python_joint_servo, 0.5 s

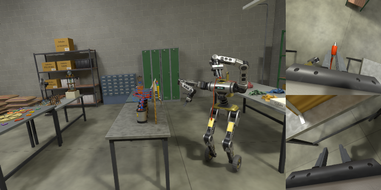R joints 117 63 -126 135 -113 93 -49, 363 -322 903, 25 -44 -86, -87 -50 0, 36. L joints 152 12 -108 73 -62 114 -80, 405 113 1278, 32 38 -87, 77 -64 0, 15. Torso joints 352. Base. Camera 2077 780 1500, -67 -72 -21, -72 69 -7
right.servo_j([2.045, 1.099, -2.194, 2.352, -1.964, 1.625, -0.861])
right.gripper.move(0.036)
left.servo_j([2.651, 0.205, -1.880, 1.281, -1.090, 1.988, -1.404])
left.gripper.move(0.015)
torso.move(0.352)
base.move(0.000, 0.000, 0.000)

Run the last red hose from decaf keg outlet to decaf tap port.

left.gripper.move(0.000)
base.move(0.022, 0.000, 0.048)
